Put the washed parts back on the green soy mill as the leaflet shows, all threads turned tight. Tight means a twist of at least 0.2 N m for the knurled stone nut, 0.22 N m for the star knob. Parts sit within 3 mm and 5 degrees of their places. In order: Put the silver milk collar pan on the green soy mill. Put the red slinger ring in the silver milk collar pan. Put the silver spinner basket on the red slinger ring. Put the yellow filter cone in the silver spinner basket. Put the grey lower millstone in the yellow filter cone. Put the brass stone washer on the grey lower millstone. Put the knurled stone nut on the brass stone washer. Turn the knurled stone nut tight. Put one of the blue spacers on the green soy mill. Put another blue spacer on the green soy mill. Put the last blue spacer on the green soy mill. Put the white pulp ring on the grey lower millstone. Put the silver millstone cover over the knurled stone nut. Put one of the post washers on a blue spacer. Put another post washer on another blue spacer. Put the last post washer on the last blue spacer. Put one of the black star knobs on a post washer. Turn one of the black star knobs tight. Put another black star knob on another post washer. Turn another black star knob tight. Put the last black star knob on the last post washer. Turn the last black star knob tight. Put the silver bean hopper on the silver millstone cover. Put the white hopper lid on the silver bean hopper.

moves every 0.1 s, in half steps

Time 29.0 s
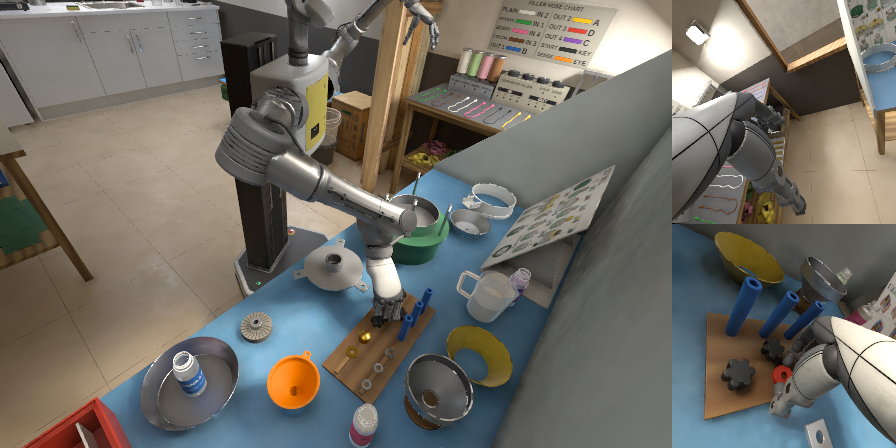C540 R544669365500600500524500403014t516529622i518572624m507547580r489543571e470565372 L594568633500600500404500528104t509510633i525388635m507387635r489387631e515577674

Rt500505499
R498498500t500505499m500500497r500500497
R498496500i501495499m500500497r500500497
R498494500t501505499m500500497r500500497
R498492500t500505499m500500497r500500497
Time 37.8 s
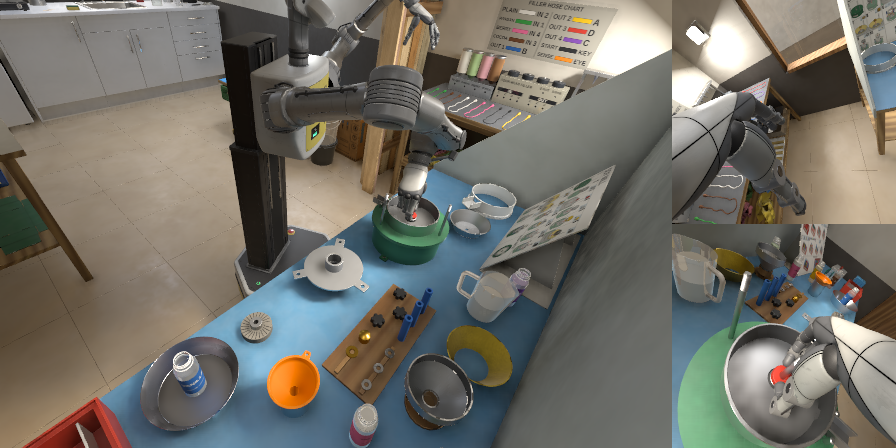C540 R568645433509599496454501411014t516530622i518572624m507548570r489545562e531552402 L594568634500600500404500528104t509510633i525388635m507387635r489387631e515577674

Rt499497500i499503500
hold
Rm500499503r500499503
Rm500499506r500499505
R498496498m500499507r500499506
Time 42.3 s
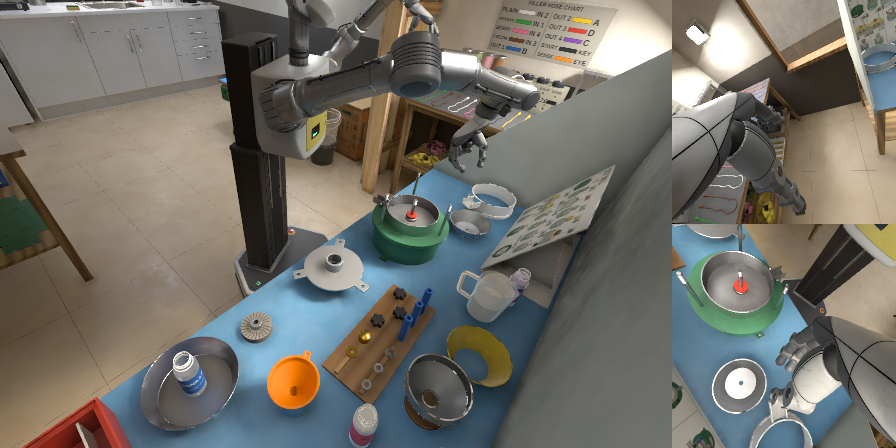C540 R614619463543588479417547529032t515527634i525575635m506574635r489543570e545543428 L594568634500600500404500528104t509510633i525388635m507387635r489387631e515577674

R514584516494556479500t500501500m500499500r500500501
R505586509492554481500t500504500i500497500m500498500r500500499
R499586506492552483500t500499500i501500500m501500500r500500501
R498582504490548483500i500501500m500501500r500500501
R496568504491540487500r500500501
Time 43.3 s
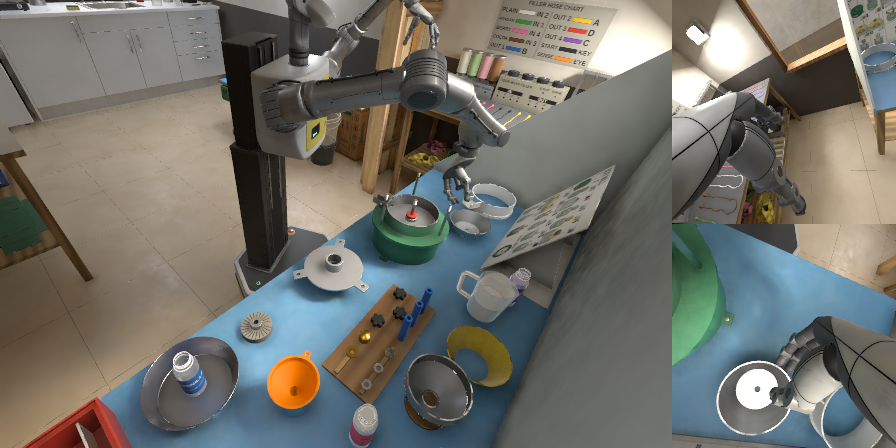C540 R616650465532574441464567565031t515527634i525574635m507574635r489544571e553552437 L594568634500600500404500528104t509510633i525388635m507387635r489387631e515577674

R498498500
hold
R496500498
R498510500
R498520500
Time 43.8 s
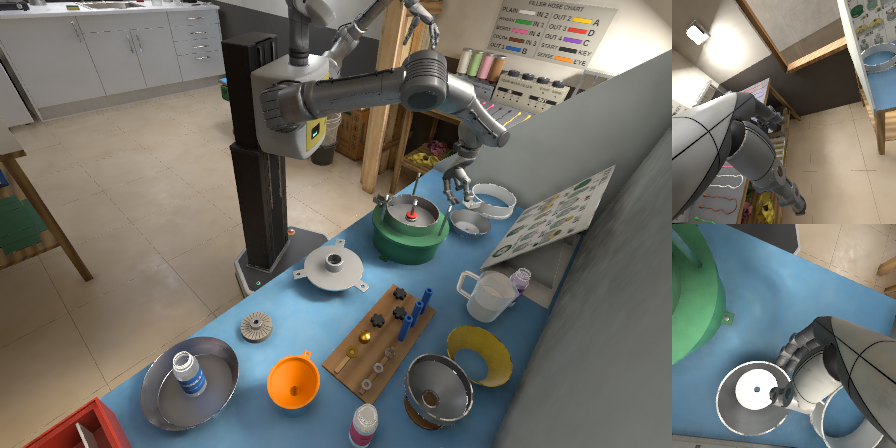C540 R616651466532574441463567565031t515527634i525574635m507574635r489544571e553553438 L594568634500600500404500528104t509510633i525388635m507387635r489387631e515577674

R500530500500500498500
R500534498
R498534498
R496530500
R496522500
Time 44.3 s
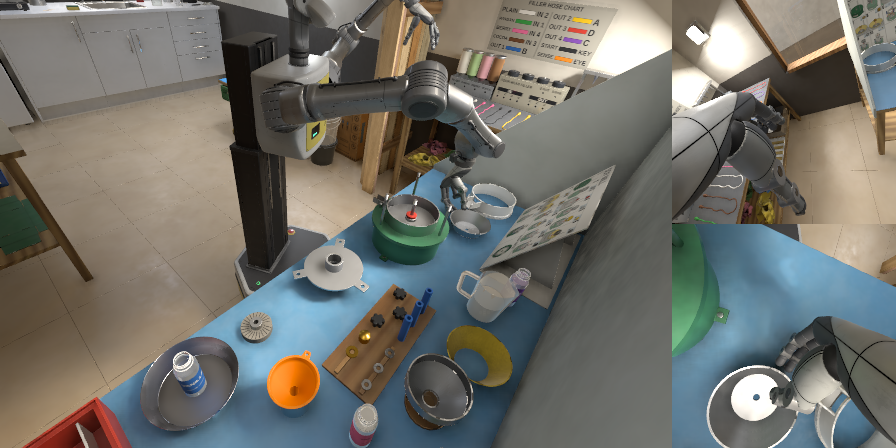C540 R616660466533574441464567565031t515527634i525574635m507574635r489544571e556558438 L594568634500600500404500528104t509510633i525388635m507387635r489387631e515577674

R498514500
R498508500
hold
R498500498
Ri500499500m500499500
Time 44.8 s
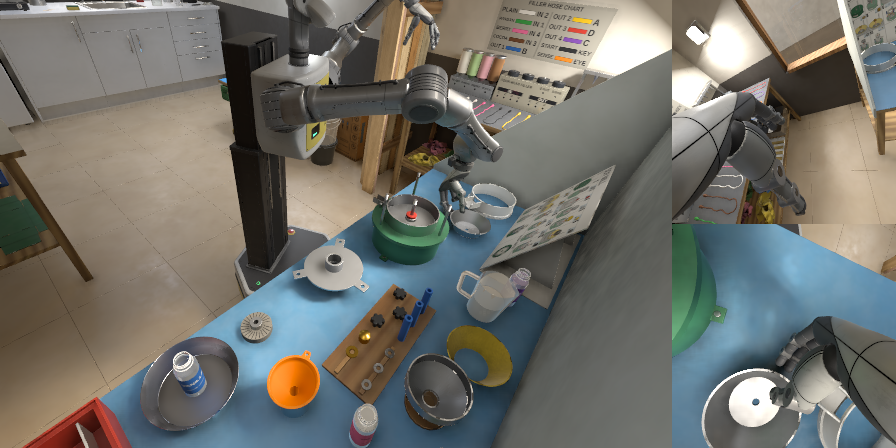C540 R617662466533574441464567565031t515527634i525574635m507574635r489544571e556560439 L594568634500600500404500528104t509510633i525388635m507387635r489387631e515577674

Rt501504500i500496500m500495500
hold
Ri500496500m500495500
Rt500503501i500496500m500495500
Ri500496500m500495500
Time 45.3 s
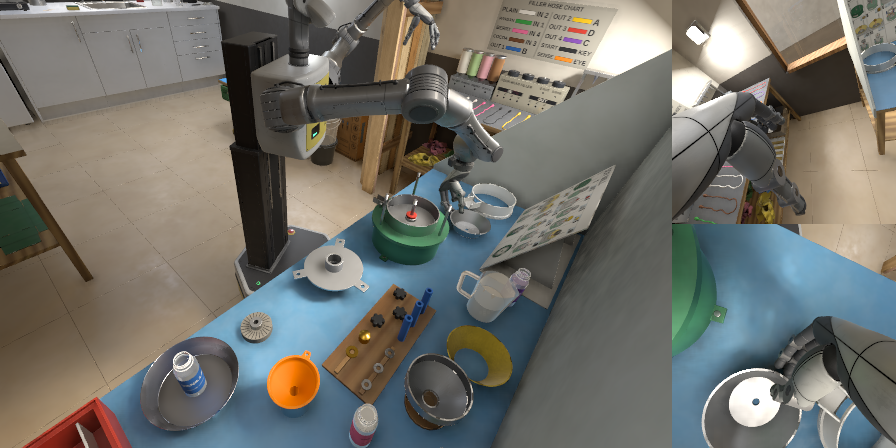C540 R617662466533574441464567565020t515531634i525568635m507566635r489544571e556560439 L594568634500600500404500528104t509510633i525388635m507387635r489387631e515577674

Rt500503500i500495500m500495500
Rt501505500i500495500m500495500
Rt501505500i500495500m500495500
Rt501504500i500495500m500495500
Rt501505500i500495500m500495500
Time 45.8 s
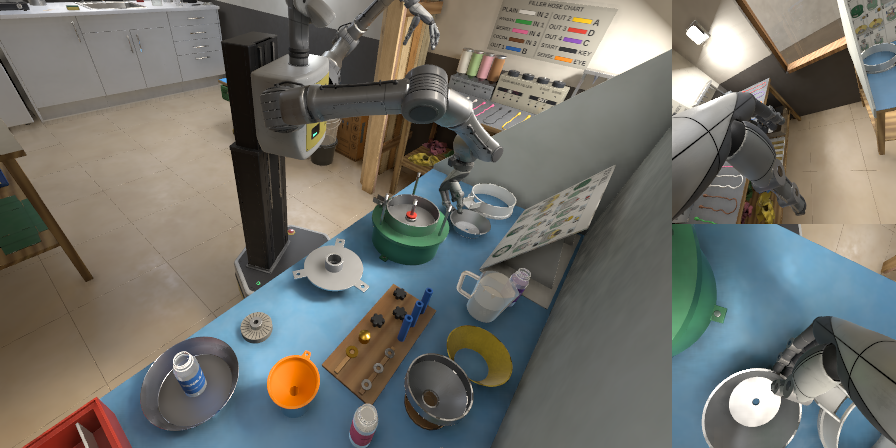C540 R617662466533574441464567565006t516537634i525561636m507559635r489544571e556560439 L594568634500600500404500528104t509510633i525388635m507387635r489387631e515577674

Rt501505500i500495500m500495500
Rt501505500i500495500m500500499
Rt500501500i500497500m500499500
Rt501508497i499497498m499495497r500500499
Rt502517493i498493496m499491496r500500497
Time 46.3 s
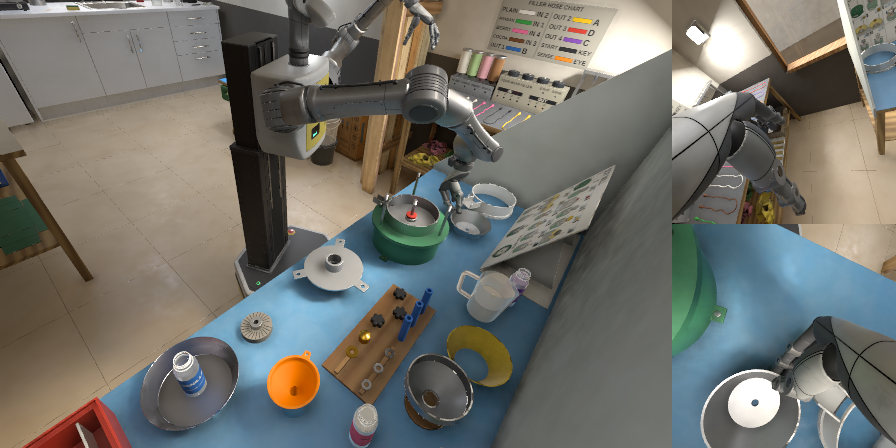C540 R617662466533574441464567565000t517541634i525556635m507556635r489544571e556560439 L594568634500600500404500528104t509510633i525388635m507387635r489387631e515577674

Rt502523490i497491495m499489494r500500497
R496494500t502521492r500500497
R496488500t502520492r500500497
R498478498t501520492i498490496r500500497
R498470498t501520492r500500497
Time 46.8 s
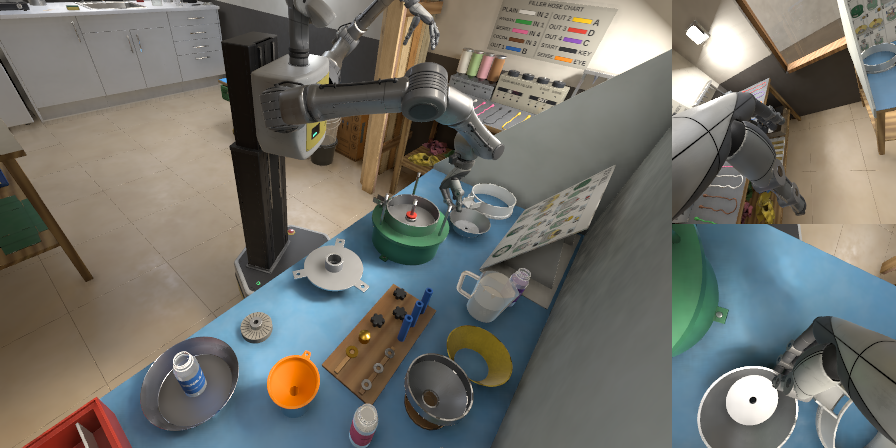C540 R617659465533574441464567565000t517543634i524557635m507556635r489544566e556558438 L594568634500600500404500528104t509510633i525388635m507387635r489387631e515577674

R498462500t501520492r500501497
R496458500t501520492r500501497
R496460500t501520492r500501497
R498466500t501520492i499490496
R498480500t501520492r500501498
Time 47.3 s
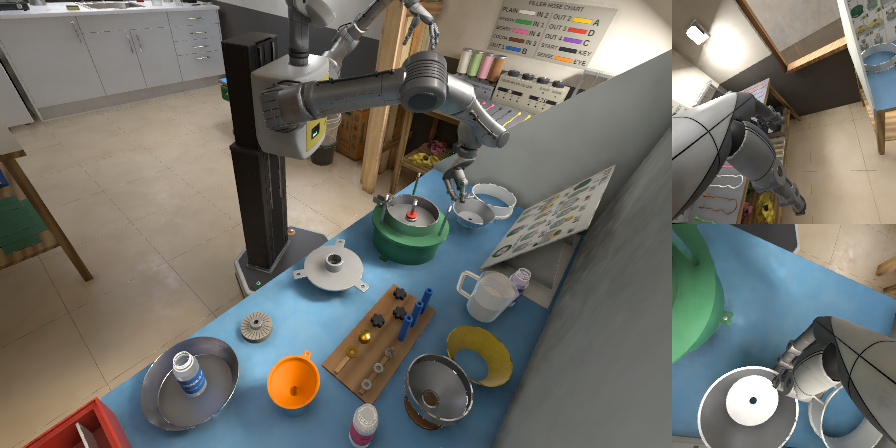C540 R616650466533574442464567565000t517543634i525556635m507556635r489545561e553553437 L594568634500600500404500528104t509510633i525388635m507387635r489387631e515577674

Rt501520492
Rt501520492r500502499
R498498498t501520491i497491496m498489494
R498494498500502500500t501520492
R498476500500508500500t501520492
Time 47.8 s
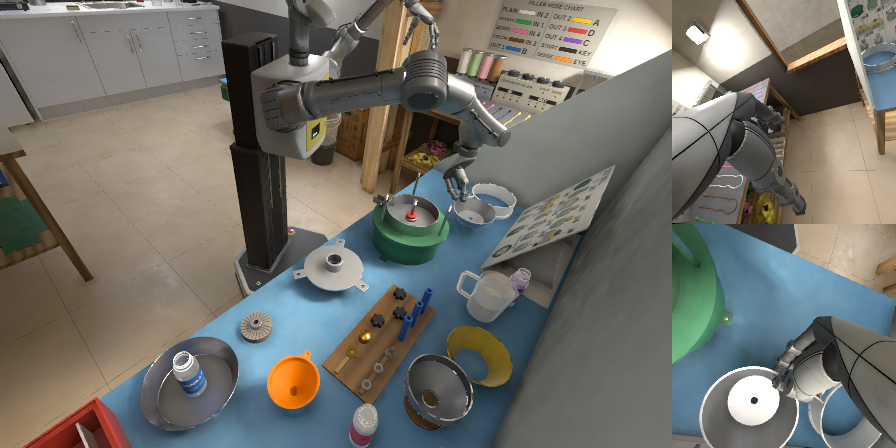C540 R616649466532574441464567565000t517543634i525556635m505555634r489547560e553552437 L594568634500600500404500528104t509510633i525388635m507387635r489387631e515577674

R498454500500516498500t500520492m500490495
R500434500498522498500t500520492
R500422500498528500500t500520491
R502408500500534500500t500520492
R502398500500538500500t500520492
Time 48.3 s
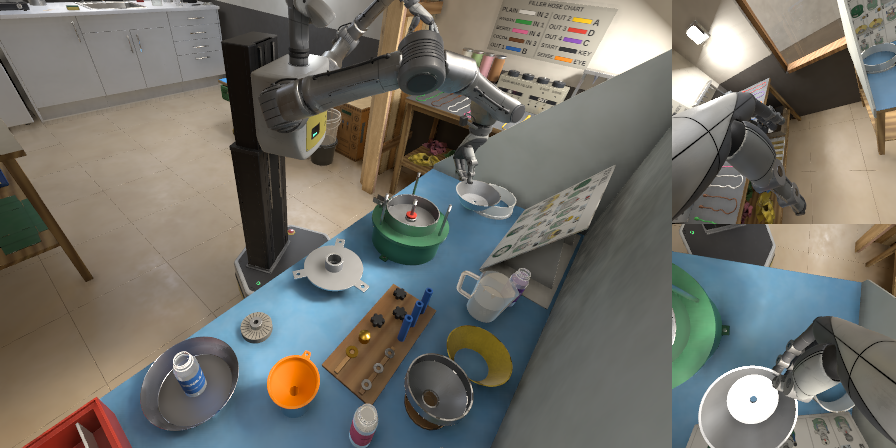C540 R617629466516574435482567572000t517542634i525556635m505555635r489547560e550543439 L594568634500600500404500528104t509510633i525388635m507387635r489387631e515577674

R502396500498538500500t500520492e487460527
R500396498498538500500t500520491e489464529
R493396493500540502500t499520491e484466518
R479402486500540500500t499520492e481466506
R459420473498538500500t499520492e472468477
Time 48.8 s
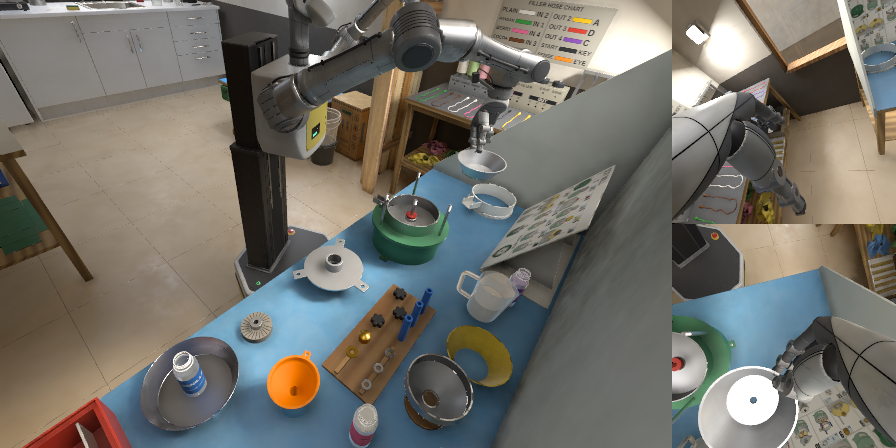C540 R613602464491574434510567574000t517542634i525556635m505555635r489547560e544532442 L594568634500600500404500528104t509510633i525388635m507387635r489387631e515577674

R440442461498536502500t499520492
R425470450498536502500t499520492
R417494449500538500500t499520491
R413510446500540500500t499520491e447482432
R415520447500540502500t498520492e451496428
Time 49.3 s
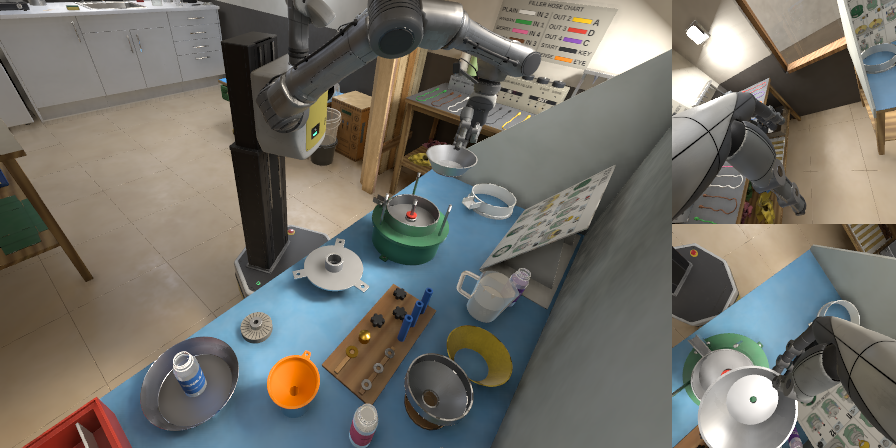C540 R592598451469574441535567565000t517542633i525556635m505554635r489547560e530523427 L594568634500600500404500528104t509510633i525388635m507387635r489387631e515577674

R425536452500538502500t498520492e460504437
R438552459500534502500t498520492e471508453
R460562476500526502500t498520492e493514475
R483564490500516502500t498521492
R494556495500508500500t498521492
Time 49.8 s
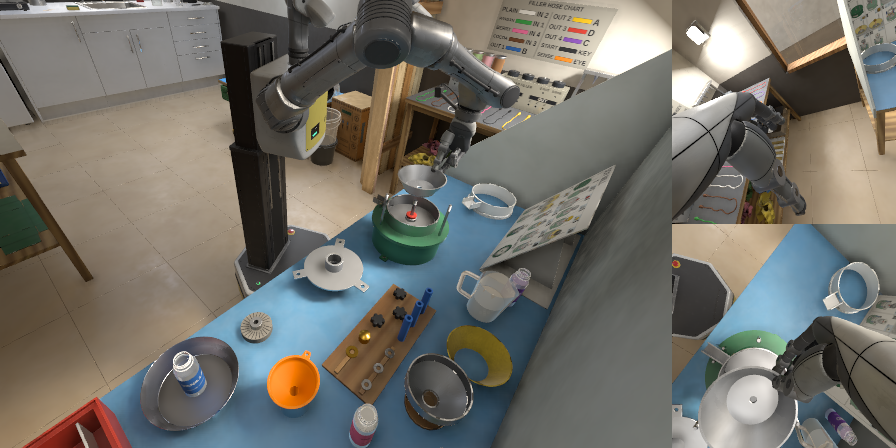C540 R580613445454574450549568555000t517542634i525556635m505554635r489547560e524525416 L594568634500600500404500528104t509510633i525388635m507387635r489387631e515577674

R498546498t497521491
R496530498t497520491
R496516500t497520491
R496506500t497520491
Rt497520492
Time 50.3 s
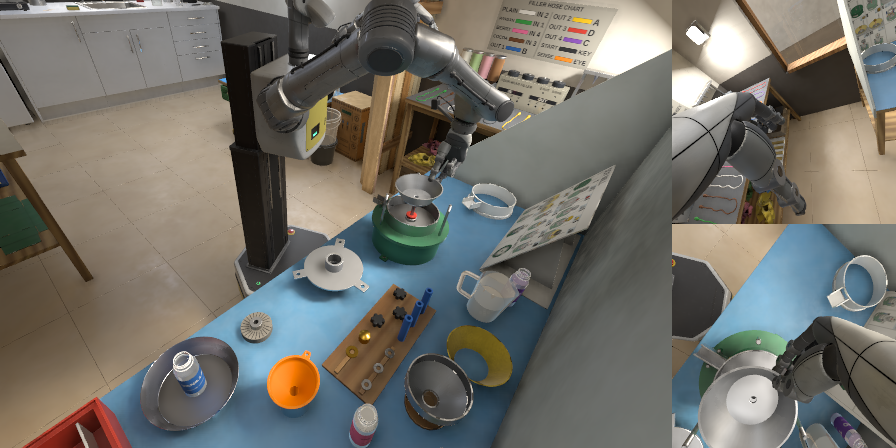C540 R580619445454574450549567555000t517542633i525556635m505554635r489547560e526528415 L594568634500600500404500528104t509510633i525388635m507387635r489387631e515577674

Rt497520492
Rt497520492
R498498498t496520492
Rt496521492
R498498498t496521492
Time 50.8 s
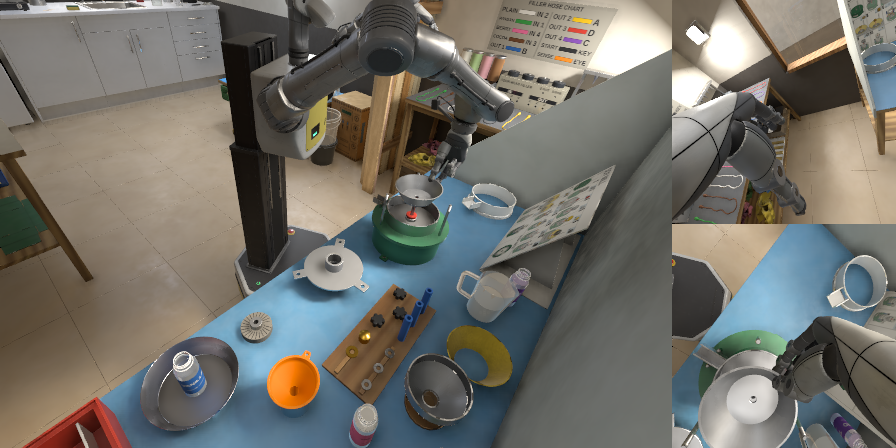C540 R580619445454574450549567555000t517542634i525556635m505554635r489547560e526528415 L594568634500600500404500528104t509510633i525388635m507387635r489387631e515577674

R498502498t496520491
R498506498t496520491
R498508498t496520491
R496506498t495520492
R496506500t495520492
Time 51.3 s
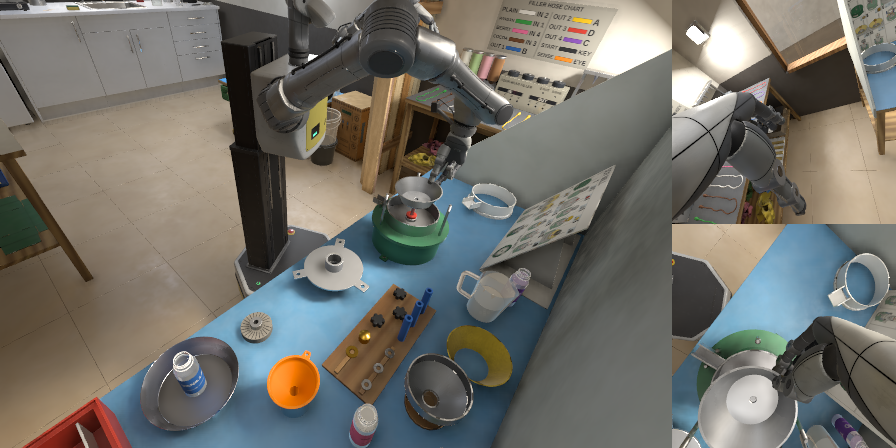C540 R580621444454574450549567555000t517542633i525556635m505554635r489547560e526529415 L594568634500600500404500528104t509510633i525388635m507387635r489387631e515577674

R498504500t495520492
R498504498t495520492
R498504498t495521492
Rt495521492
Rt495520491
R496498500t494520491
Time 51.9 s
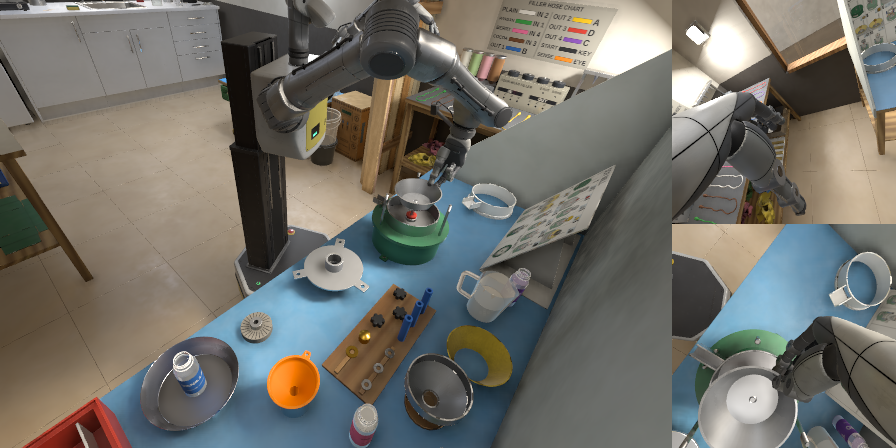C540 R580623444454574450549567555000t517542634i525556635m505554635r489547560e527530415 L594568634500600500404500528104t509510633i525388635m507387635r489387631e515577674

Rt494520491
Rt494520492
R498504498t494520492
R498512500t494520492
R498520500t494520492
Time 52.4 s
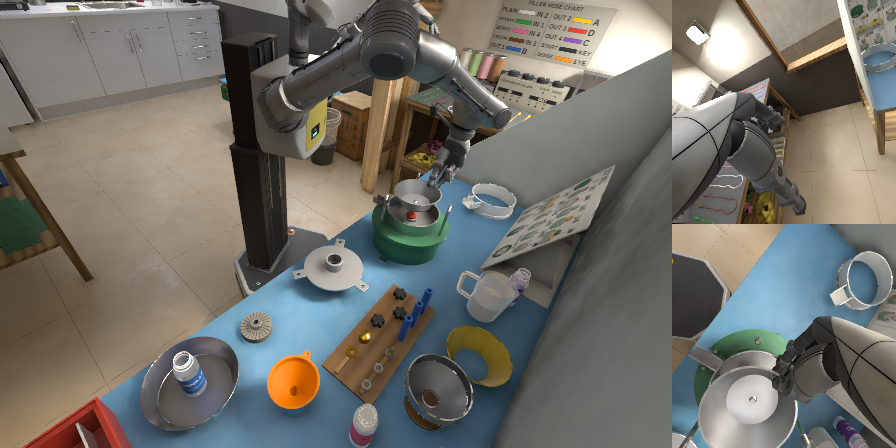C540 R580624444454574450549567555000t517542633i525556635m505554635r489547560e528530415 L594568634500600500404500528104t509510633i525388635m507387635r489387631e515577674

R496528498t494521492i498492497
R496532498t493520492
R498532500t493520491
R498526500t493520491i498491496
R496518498t493520491
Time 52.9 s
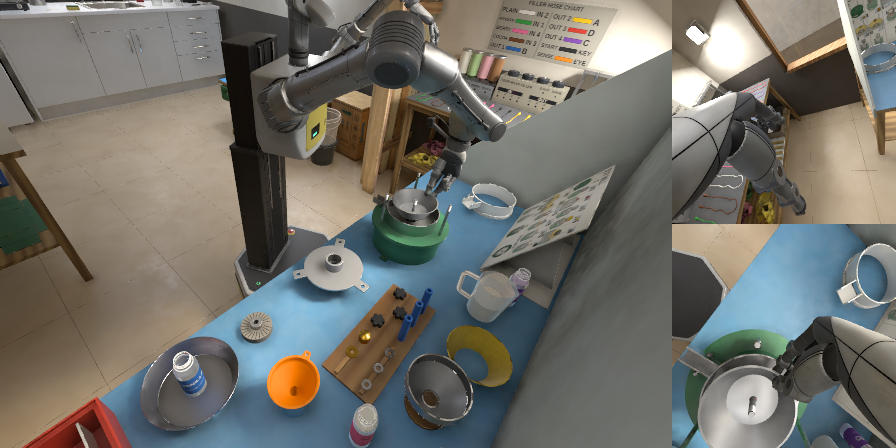C540 R580632444454574450549567555000t517542633i525556635m505554635r489547560e531534415 L594568634500600500404500528104t509510633i525388635m507387635r489387631e515577674

R496510498t493520491
R498504500t493520492
R498502500t492520492
Rt495515495i499494498m500494497
Rt498505498i500498499m500498499
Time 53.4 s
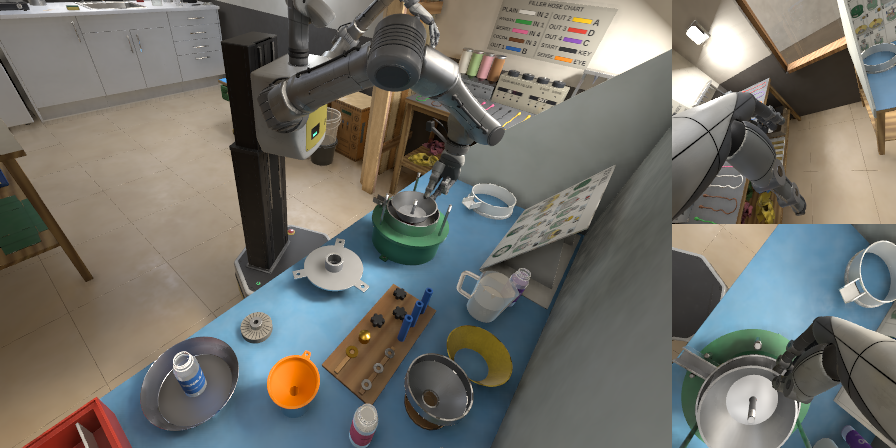C540 R580634444454574450549567555000t517542633i525556635m505554634r489547560e531535415 L594568634500600500404500528104t509510633i525388635m507387635r489387631e515577674

R498498500t500500499i500501500m500501500
R500496500t500499500
R500494500i500501500m500501500
R500494500t500499500i500501500m500501500
R498494502t500498500i500503500m500503500
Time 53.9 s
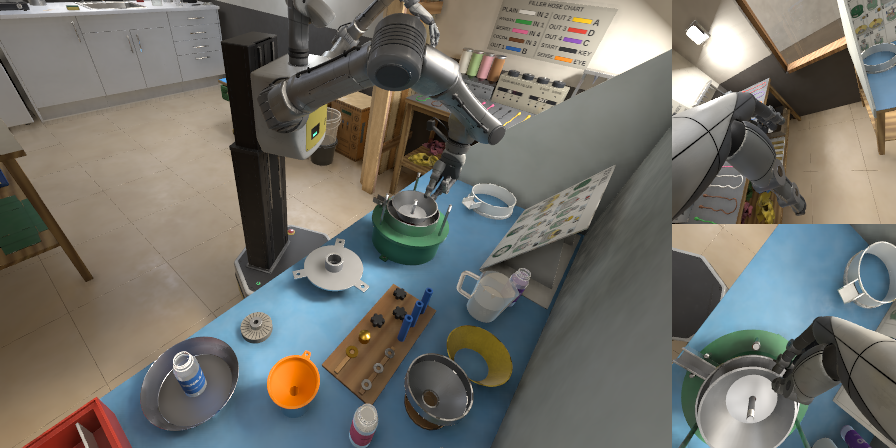C540 R580634445454574450549567555002t517539634i525558635m505556635r489547560e531535415 L594568634500600500404500528104t509510633i525388635m507387635r489387631e515577674

R500492502t499493500i500508500m500509500r500498503
R500492502t499492500i500510500m500512500r500497507
R502490502m501510500r500497507
R502488502t500498501i501505501r500499506
Rr500500505
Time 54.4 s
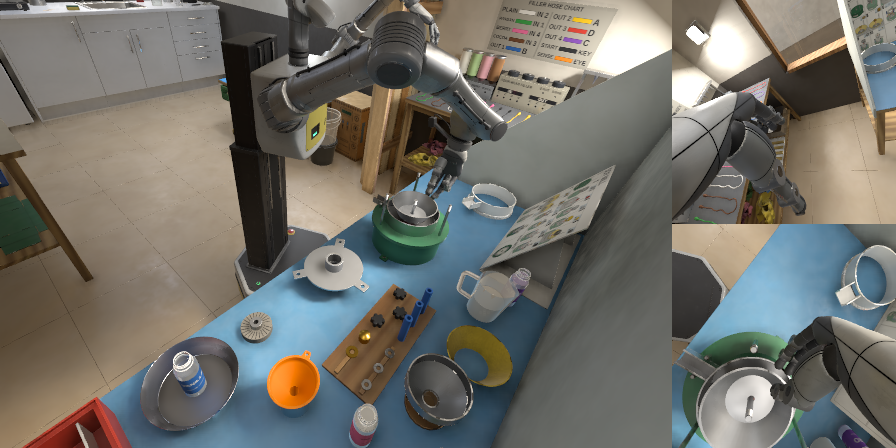C540 R581631446454574450549568555022t515531634i525569635m506569635r489544568e531534416 L594568634500600500404500528104t509510633i525388635m507387635r489387631e515577674

Rr500500503
Rr500500502
hold
R498494498
R498474500
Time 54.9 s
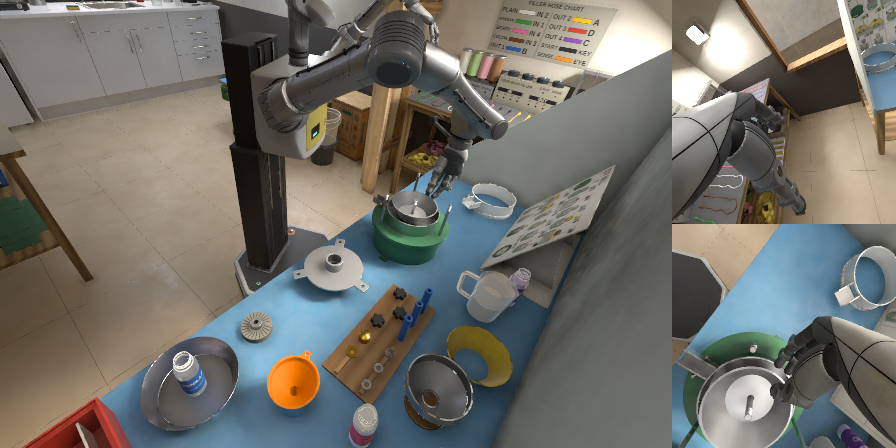C540 R581630446454574450549568555022t515532635i526570636m506569635r489544571e531534416 L594568634500600500404500528104t509510633i525388635m507387635r489387631e515577674

R498452500
R496438500
R496432498
R496430496500496500500
R497432492502492500500i500499500
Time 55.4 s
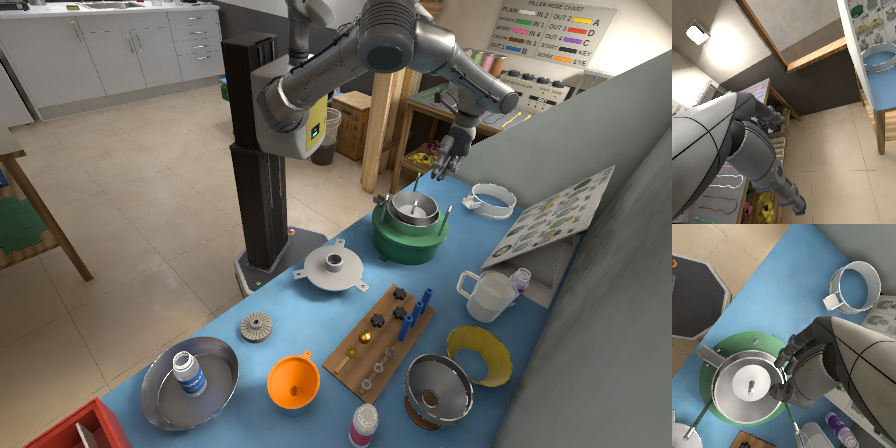C540 R581613445456574450548567556022t515532635i526570636m506569635r489544571e525527415 L594568634500600500404500528104t509510633i525388635m507387635r489387631e515577674

R499440474502488500500
R499452450502482498500
R498474423504476498500
R498494403504474498500e468530442
R499510393504472496500e470540438
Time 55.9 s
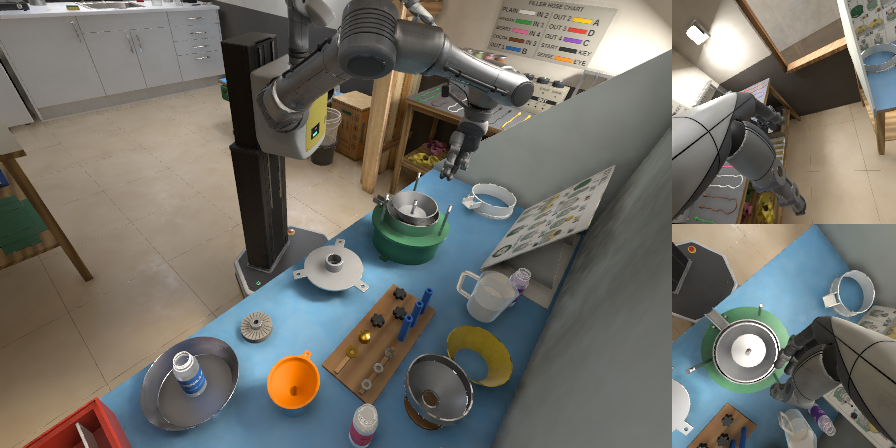C540 R582606427468577445537564567021t515532635i526569636m506569635r489544571e517528406 L594568634500600500404500528104t509510633i525388635m507387635r489387631e515577674

R499518395504472496500
R499522397504472498500
R497524399504472498500
R499524397504472498500
R499526395504470498500
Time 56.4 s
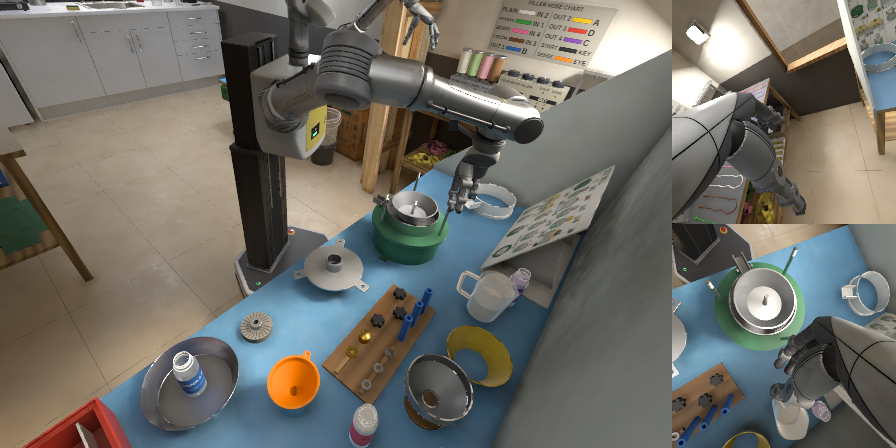C540 R583612398485580443519559578021t515532635i526569636m506569635r489544571e508539392 L594568634500600500404500528104t509510633i525388635m507387635r489387631e515577674

R499526397504470498500
R499524397504472498500
R499524397504472498500e494532481
R499526397504472498500e500534484
R499532399504472498500e507538487
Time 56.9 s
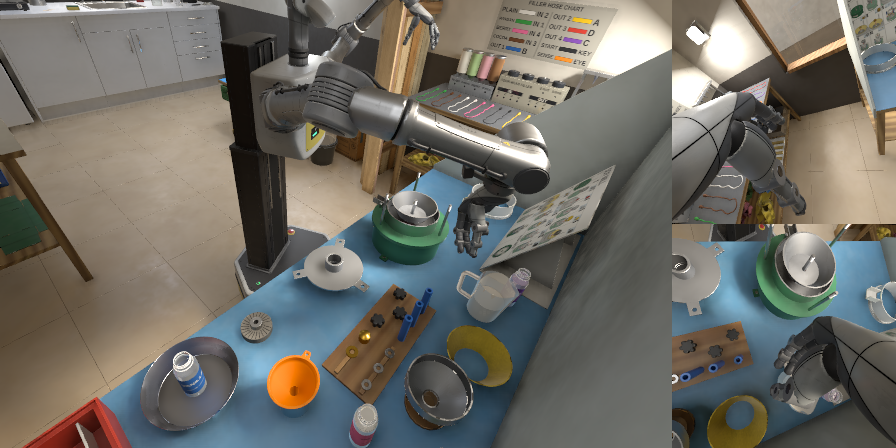C540 R583620370501584445497555584021t515532635i526569636m506569635r489544571e505548385 L594568634500600500404500528104t509510633i525388635m507387635r489387631e515577674

R500542403504470498500
R499556413504470500500
R500570428502472500500
R499580450502472500500
R497582468504474500500
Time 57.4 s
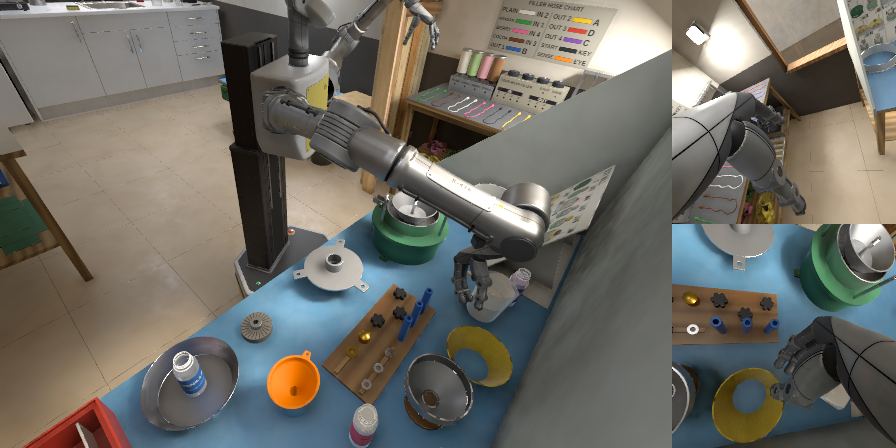C540 R584638351514586451475551582021t515532635i526569636m506569635r489544571e509562382 L594568633500600500404500528104t509510633i525388635m507387635r489387631e515578674

R498568486502480500500
R496546496500486500500
R498522500
R498506502
hold
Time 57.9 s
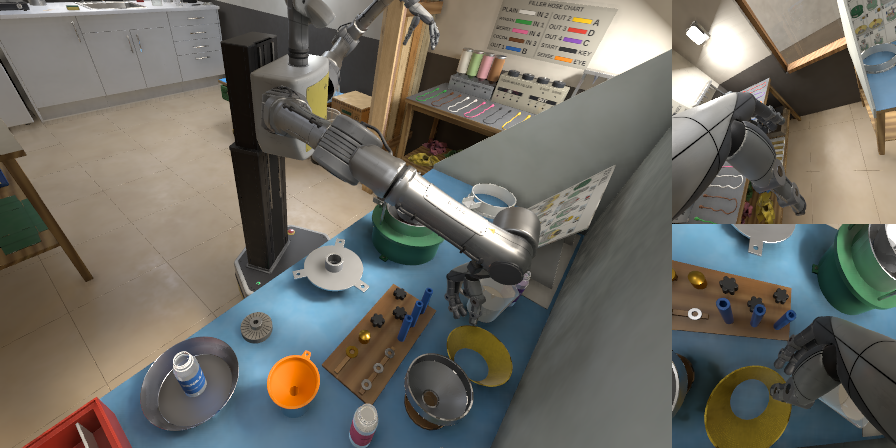C540 R584647349518587453468550580021t515532635i526569636m506569635r489544571e511569382 L594568633500600500404500528104t509510633i525388635m507387635r489387631e515578674

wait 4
R500498502
hold
hold
hold
R496508500
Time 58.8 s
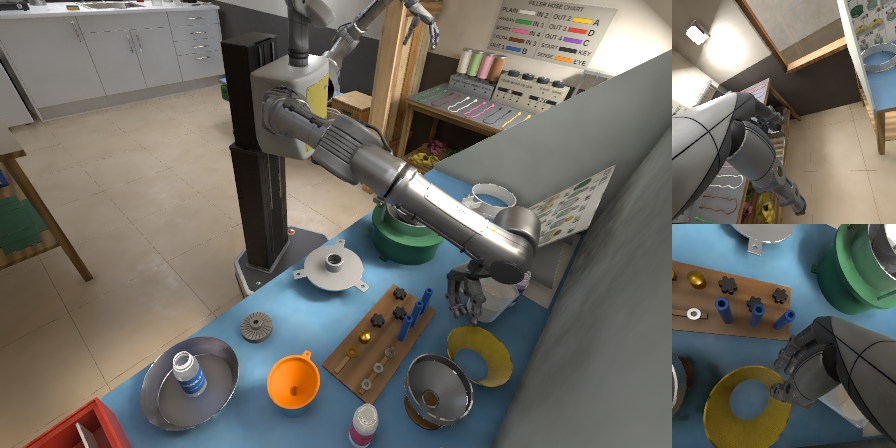C540 R584647350518587453468550580021t515532635i526569636m506569635r489544571e511569382 L594568633500600500404500528104t509510633i525388635m507387635r489387631e515578674

R496520502502500498500
R498530502
R500534500
R500534500
R498530502
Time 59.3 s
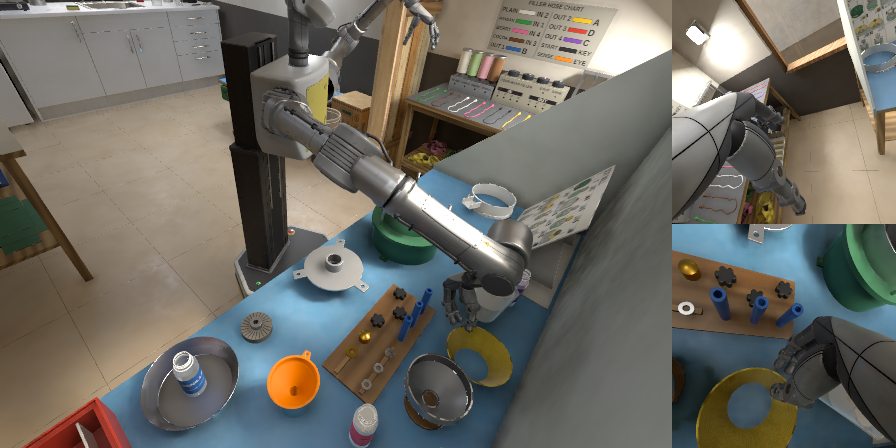C540 R584655350518587454468549581021t515532635i526569636m506569635r489544571e512573381 L594568633500600500404500528104t509510633i525388635m507387635r489387631e515578674

R496522502
R496514500
R498508500
hold
hold
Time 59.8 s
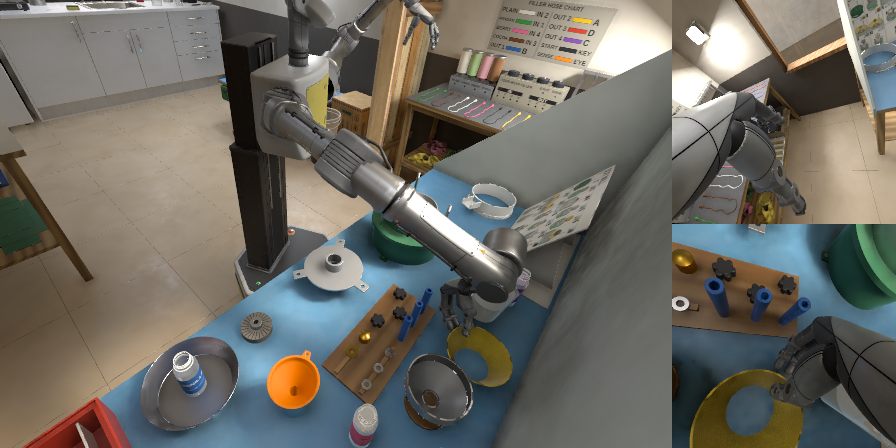C540 R584659350519587454468550581021t515532635i526569636m506569635r489544571e512575381 L594568633500600500404500528104t509510633i525388635m507387635r489387631e515578674

R498500500t501503500i500497500m500499501
Rt501506500i500494500m500496501
Rt501506500i500494500
Rt501506500i500494500m500494500
Rt501505500i500494500m500494500
Rt501505500i500494500m500494500
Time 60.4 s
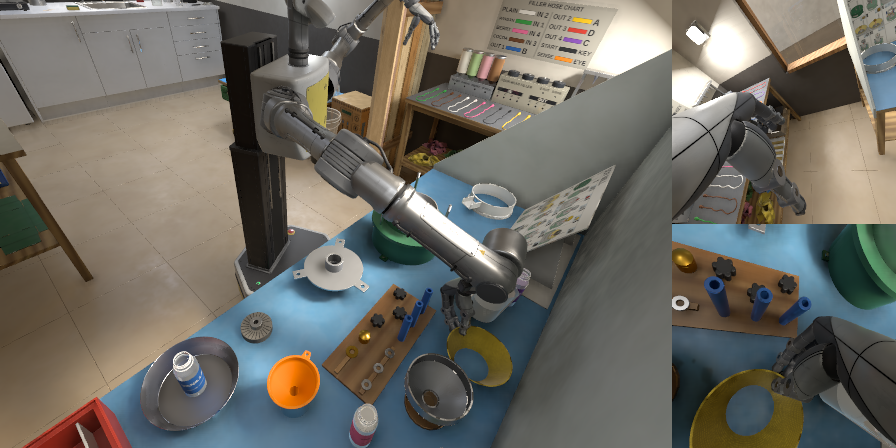C540 R584660350519587454468550581006t517540635i526561636m506563636r489544571e512576381 L594568633500600500404500528104t509510633i525388635m507387635r489387631e515578674

Rt501505500i500494500m500494500
Rt501505499m500494499
Rt501506498i499496498m500498498
Rt501511496i498494497m500497497r500500497
R498498500t501515494i497493497m500495497
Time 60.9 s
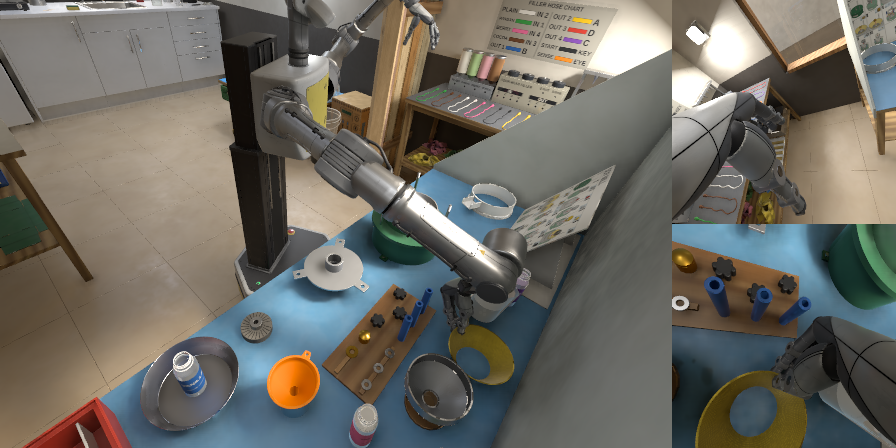C540 R584660350519587454468550581000t517543634i526556636m507558635r489544570e512576381 L594568633500600500404500528104t509510633i525388635m507387635r489387631e515578674

R498494500t501514494i498493497m500494497r500500497
R498488502t501514495i498491497m499493497r500500497
R498480502t501514495i498490496r500500497
R498472500t501515494r500500497
R498464500t501516494m500494497r500501497
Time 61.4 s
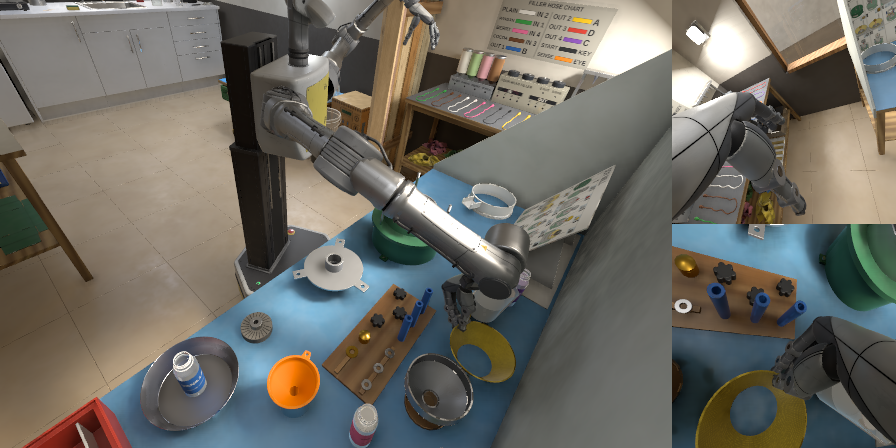C540 R584656350519587454468550581000t517544634i526556636m506557635r489544565e511574381 L594568633500600500404500528104t509510633i525388635m507387635r489387631e515578674

R498458500t501516494r500501497
R498460500t501516494r500501497
R498464500t501516494
R498480500t501516494r500501498
Rt501516494
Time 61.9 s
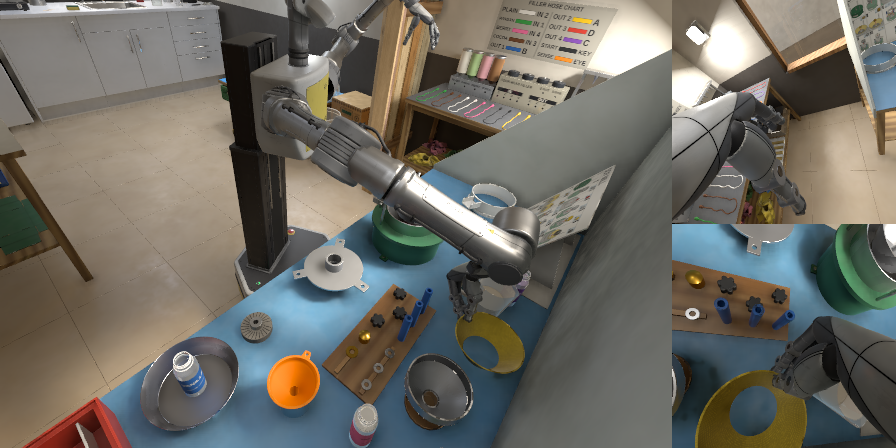C540 R584647350519587454468549581000t517544634i526556636m507557635r489545561e510569381 L594568634500600500404500528104t509510633i525388635m507387635r489387631e515578674

Rt501516494r500501499
Rt501516494
R498494500500498500500t501516494
R496470502500494500500t501516494e502482504
R496444502500488500500t501516494
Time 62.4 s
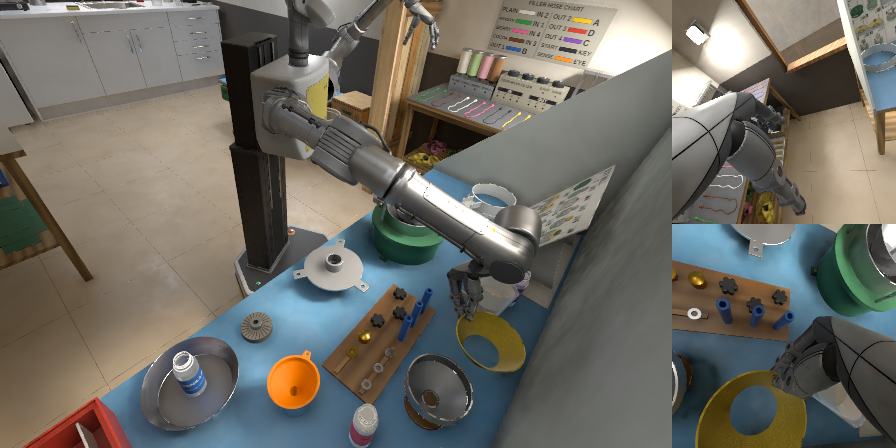C540 R584645350519587455466549580000t517544634i526556636m507557635r489546560e510568381 L594568633500600500404500528104t509510633i525388635m507387635r489387631e515577674

R495422510500482500500t501516494
R494410519500478500500t501516494
R494412538500476500500t501516494
R494424558500476500500t501516494
R494444578500478500500t501516494
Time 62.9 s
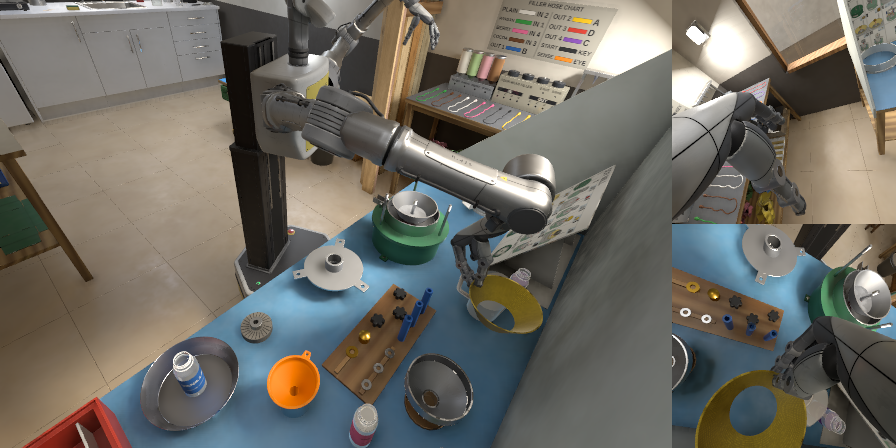C540 R583623358529587459451550572000t517544634i526556636m507557635r489546560e504556382 L594568633500600500404500528104t509510633i525388635m507387635r489387631e515577674

R490464589500478500500t501516494
R490478589500478502500t501516494e489470509
R493484582502480502500t501516494
R495490566502484500500t501516494m500495498
R495492546502490500500t501516494
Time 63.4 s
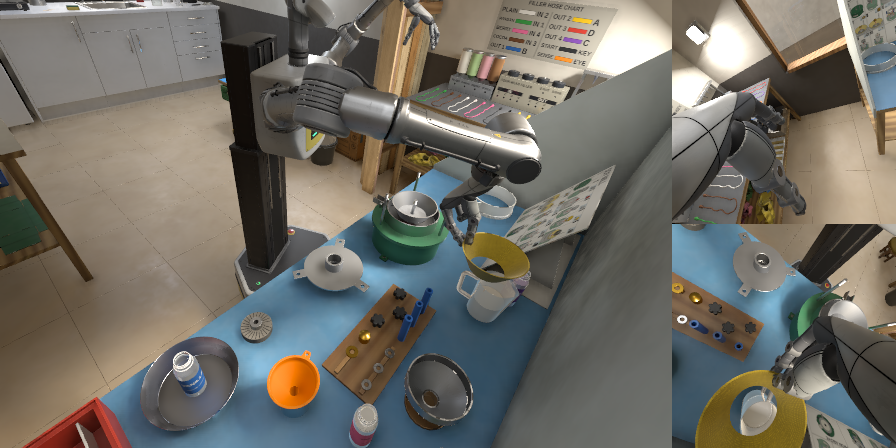C540 R583617380536586465438550561000t517544634i526556636m507557635r489546560e500548384 L594568634500600500404500528104t509510633i525388635m507387635r489387631e515577674

R495496524t501516494
R497498508502498500500t501516494m499494497
R496500500t501516494
Rt501516494
Rt501516494
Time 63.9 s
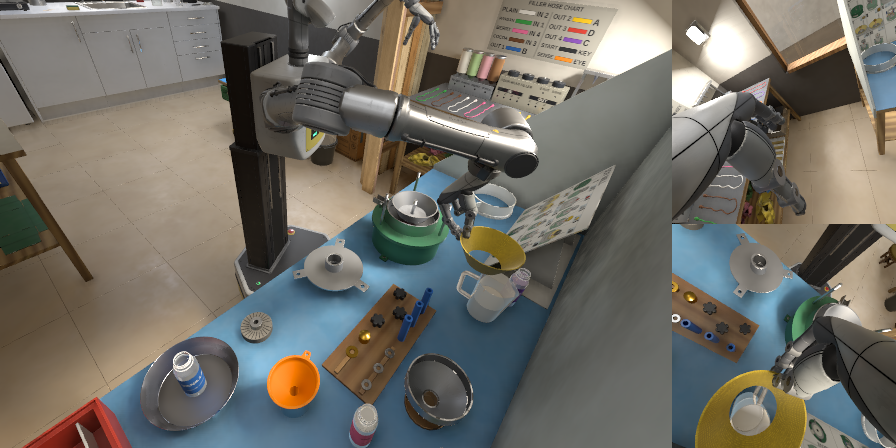C540 R582616383537587466437550560000t517544634i526556636m507557635r489546560e500548384 L594568633500600500404500528104t509510633i525388635m507387635r489387631e515577674

Rt501516494
Rt501516494 B501499497
Rt501516494 B503497486
Rt501516494 B505493470
Rt501516494 B508489456
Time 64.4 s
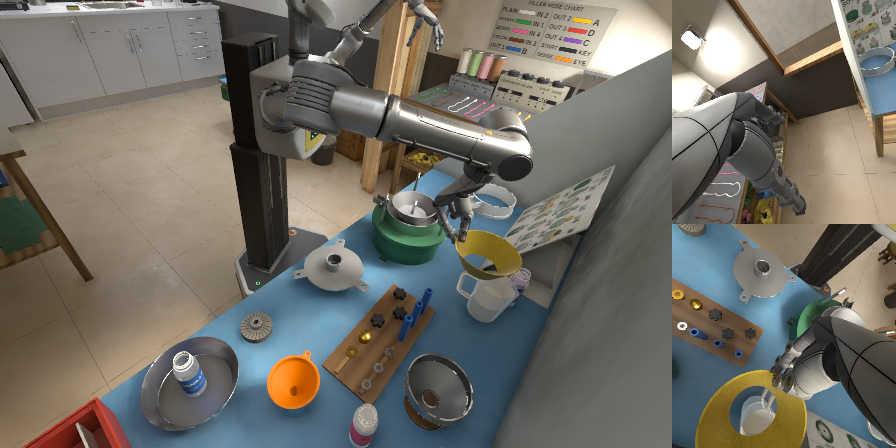C540 R576616377535587465440550562000t517544634i526556636m507557635r489546560e494548381 L599568627500600499406500533104t509510633i525388635m507387635r489387631e522577669

Rt500516494 B511485445
Rt500516494 L497496494 B512483436
Rt500516494 B512482431
Rt500516494 B512482430
Rt500516494 B512483433
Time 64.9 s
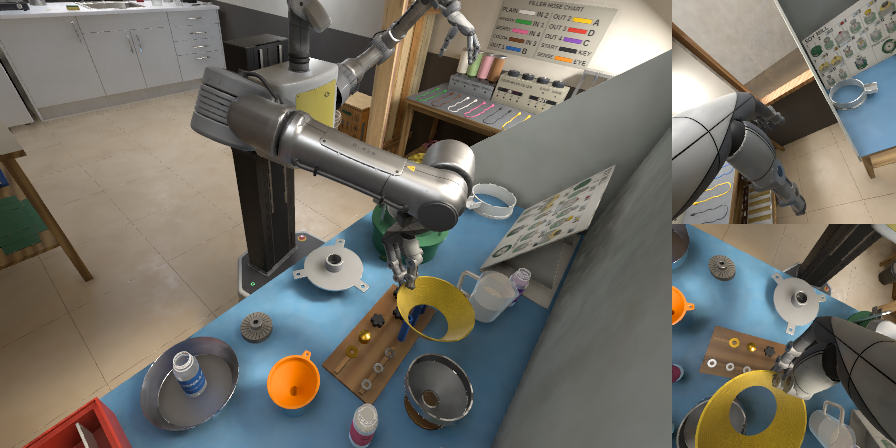C540 R540617343526587458456549575000t517544634i526556636m507557635r489546560e461548366 L622568579500600500416500554104t509510633i525388635m507387635r489387631e557577640

Rt500516494 B511485439
Rt500516494m500495498 B509488449
Rt500516494 B507491462
R500496504t500516494 B505494477
Rt500516494
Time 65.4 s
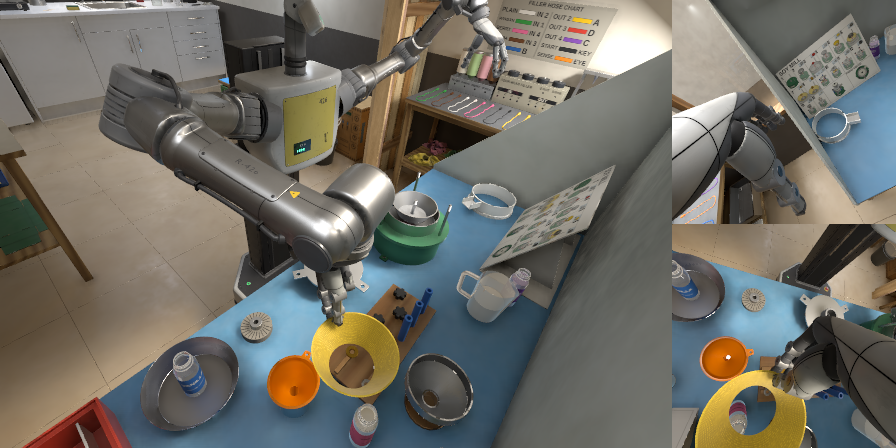C540 R509617325518587454470549582000t517544634i526556636m507558635r489546560e436548362 L630568544500600500426500568104t509510633i525388635m507387635r489387631e577577615

Rt500516494
Rt500516494
Rt500516494
Rt500516494
Rt500516494
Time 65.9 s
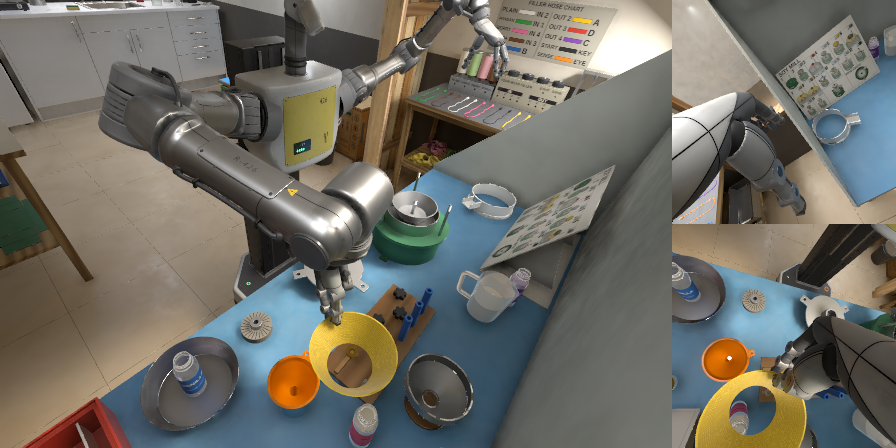C540 R509616325518587454470550581000t517544634i526556636m507558635r489546560e436548362 L630568544500600500427500568104t509510633i525388635m507387635r489387631e577577615

Rt500516494
Rt500516494
Rt500516494
Rt500516494
R499498506500496500500t500516494
R508494523500486500500t500516494
R516490542500476500500t500516494
